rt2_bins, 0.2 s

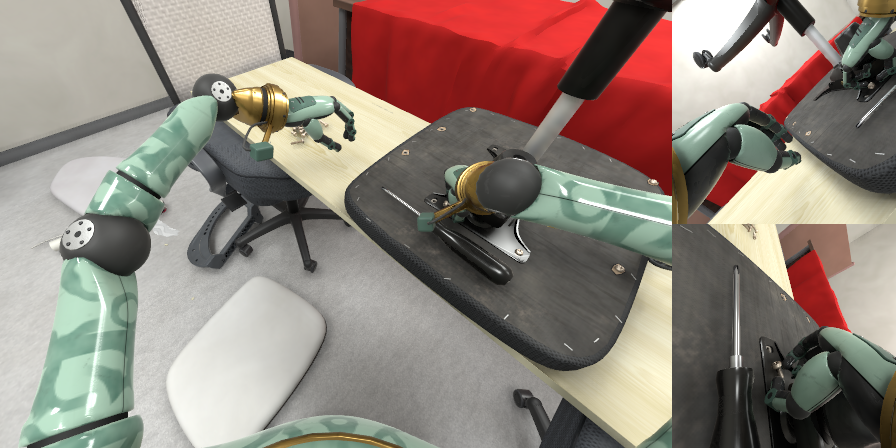R 461 -185 65, 14 -23 -96, 99 3 14, 6, tips 15 26 91, 15 53 91, 6 37 63. L 542 12 133, 18 -44 -88, -47 75 -47, 13, tips 14 -33 105, 17 -60 106, 4 -58 106. Camera 132 2 416, 63 2 -78, 4 -100 0

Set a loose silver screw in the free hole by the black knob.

0 128 128 127 128 128 128 237 128 128 128 128 128 128 128 128 128 128 128 128 128 128 128 212 128 128 128 128 128 128 128 128 128
